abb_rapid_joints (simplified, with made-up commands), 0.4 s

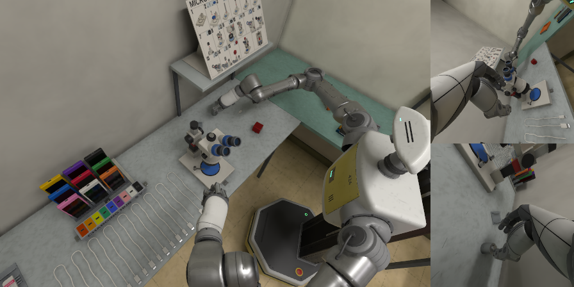R joints 45 70 -47 112 57 -49 -12, 699 -325 97, 42 -25 -87, 52 85 1, 49, tips 13 18 134, 26 83 135, 7 83 135, -11 43 71. L joints 37 61 12 117 117 -81 -40, 548 278 339, 37 -40 -84, 6 91 -41, 48, tips 13 -19 134, 25 -83 135, 7 -83 135, -11 -44 71. Torso joints 681. Base. Camera 501 491 995, 13 -54 -83, -94 -34 7
T_ROB_R: MoveAbsJ [44.6,69.5,-46.9,112.5,57.1,-48.6,-11.7], v10, fine, tool0;
T_ROB_R: g_MoveTo 48.7;
T_ROB_R: Set_thumb [13.3,18.3,134.1];
T_ROB_R: Set_index [26.0,83.2,135.1];
T_ROB_R: Set_middle [6.6,83.4,135.1];
T_ROB_R: Set_ring [-10.5,43.1,71.0];
T_ROB_L: MoveAbsJ [36.9,61.3,12.5,117.1,116.8,-81.0,-39.7], v10, fine, tool0;
T_ROB_L: g_MoveTo 47.6;
T_ROB_L: Set_thumb [13.4,-19.0,133.8];
T_ROB_L: Set_index [25.2,-83.0,135.0];
T_ROB_L: Set_middle [6.9,-82.6,135.2];
T_ROB_L: Set_ring [-10.6,-43.6,71.2];
Set_torso [681.4];
Set_base [0.0,0.0,0.0];

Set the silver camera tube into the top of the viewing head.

T_ROB_R: MoveAbsJ [43.7,68.6,-46.8,110.2,55.0,-47.1,-11.4], v50, fine, tool0;
T_ROB_R: g_MoveTo 48.9;
T_ROB_R: Set_thumb [13.7,18.1,134.1];
T_ROB_R: Set_index [26.0,83.3,135.1];
T_ROB_R: Set_ring [-10.6,43.0,71.2];
T_ROB_L: g_MoveTo 47.4;
T_ROB_L: Set_thumb [13.1,-18.3,133.8];
T_ROB_L: Set_middle [6.9,-81.8,135.1];
T_ROB_L: Set_ring [-10.5,-43.6,71.3];
Set_base [0.1,0.0,0.0];
